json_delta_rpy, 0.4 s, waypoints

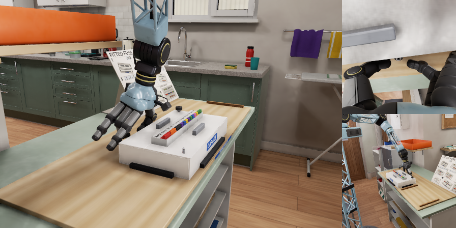R 643 -265 34, 22 -11 -97, 63 78 5, 38, tips 0 -32 158, 30 125 157, 0 30 160, -30 125 157. Camera 584 564 352, -7 -96 -29, -100 7 2

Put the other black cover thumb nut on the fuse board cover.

{"arm": {"position": {"x": -0.1, "y": -0.3, "z": -17.2}, "rotation": {"roll": 0.3, "pitch": 0.3, "yaw": 0.0}, "thumb": {"thumb_x": 0.0, "thumb_y": 0.3, "thumb_z": 0.5}, "index": {"index_x": 0.0, "index_y": 0.3, "index_z": -0.2}, "middle": {"middle_x": 0.0, "middle_y": -0.2, "middle_z": -0.1}, "ring": {"ring_x": 0.0, "ring_y": 0.1, "ring_z": 0.1}}}
